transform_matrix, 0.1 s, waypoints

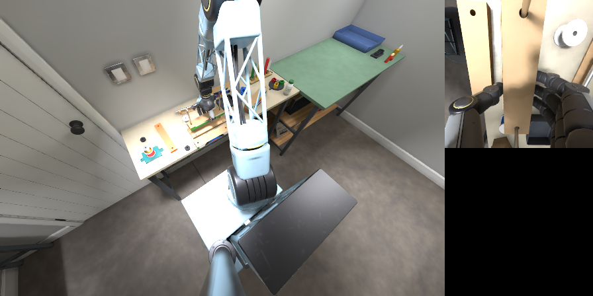R 607 -156 99, 3 0 -100, 100 -2 3, 54, tips 0 -39 175, 30 37 178, 0 37 178, -30 38 178. Base. Camera -6 164 865, 40 -29 -87, -59 -81 0
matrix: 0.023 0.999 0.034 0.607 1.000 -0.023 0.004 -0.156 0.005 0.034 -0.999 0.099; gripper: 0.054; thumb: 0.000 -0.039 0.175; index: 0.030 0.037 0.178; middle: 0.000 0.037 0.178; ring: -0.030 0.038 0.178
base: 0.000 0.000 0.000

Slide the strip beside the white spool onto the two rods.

matrix: 0.035 0.999 0.040 0.607 0.999 -0.035 0.002 -0.155 0.003 0.040 -0.999 0.052; gripper: 0.039; thumb: 0.000 -0.012 0.167; index: 0.030 0.022 0.175; middle: 0.000 0.021 0.175; ring: -0.030 0.023 0.175
base: 0.000 0.000 -0.001
